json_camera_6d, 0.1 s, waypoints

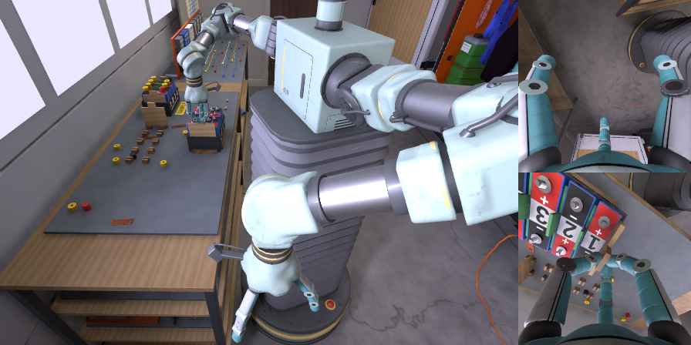R -239 -220 1130, -1 73 68, -1 68 -73, 4, tips 0 -12 147, 6 7 143, -5 7 144. L 18 226 503, -1 77 64, -34 -60 72, 142, tips 0 82 147, 71 -41 147, -71 -41 147. Base. Camera 729, 1 -77 -64
{"right": {"position": [-0.239, -0.220, 1.130], "rotation": [1.000, 0.011, -0.002, -0.009, 0.684, -0.730], "gripper": 0.004, "thumb": [0.000, -0.012, 0.147], "index": [0.006, 0.007, 0.143], "middle": [-0.005, 0.007, 0.144]}, "left": {"position": [0.018, 0.226, 0.503], "rotation": [-0.939, 0.214, -0.269, -0.344, -0.602, 0.720], "gripper": 0.142, "thumb": [0.000, 0.082, 0.147], "index": [0.071, -0.041, 0.147], "middle": [-0.071, -0.041, 0.147]}, "base": [0.000, 0.000, 0.000]}

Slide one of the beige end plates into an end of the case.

{"right": {"position": [-0.239, -0.201, 1.146], "rotation": [1.000, 0.012, -0.001, -0.009, 0.683, -0.731], "gripper": 0.010, "thumb": [0.000, 0.011, 0.133], "index": [-0.012, -0.007, 0.129], "middle": [0.014, -0.007, 0.128]}, "left": {"position": [0.018, 0.225, 0.504], "rotation": [-0.939, 0.213, -0.270, -0.344, -0.602, 0.720], "gripper": 0.142, "thumb": [0.000, 0.082, 0.147], "index": [0.071, -0.041, 0.147], "middle": [-0.071, -0.041, 0.147]}, "base": [0.000, 0.000, 0.000]}
